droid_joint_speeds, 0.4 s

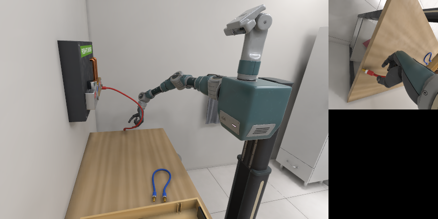R joints 78 78 -123 48 -24 60 -40, 450 -629 68, 82 9 -57, -53 49 -69, 19, tips 15 23 124, 15 71 125, 6 43 74, -10 40 66, -21 39 60. Torso joints 756. Base. Camera 538 575 635, -25 -90 -34, -97 25 6

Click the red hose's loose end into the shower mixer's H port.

[-0.07, -0.19, -0.01, -0.11, 0.00, -0.12, 0.15, 0.80, 0.000, 0.000, 0.000, 0.000, 0.000, 0.000, 0.000, 0.000, 0.000, 0.000, 0.000, 0.000, 0.000, 0.000, 0.000, 0.000, 0.000, 0.000, 0.000]
